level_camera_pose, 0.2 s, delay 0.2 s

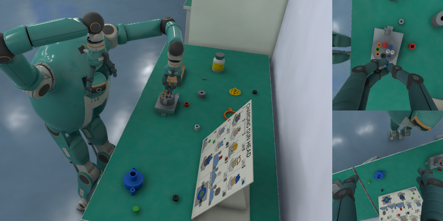R -226 672 963, 0 100 0, 46 0 89, 126, tips 0 -75 146, 12 74 147, -12 74 147. L 52 922 1287, -7 100 6, 99 7 -8, 0, tips 0 7 145, 12 -8 147, -12 -3 146. Base. Camera 1067, 2 64 77, 100 -3 0
R444668491500600500546500589126t500500500i500500500m500500500 L513731572493600506599507492000t500500500i500500500m500500500 B500500500

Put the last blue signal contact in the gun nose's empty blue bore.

Lt500496498i500505498m500502499
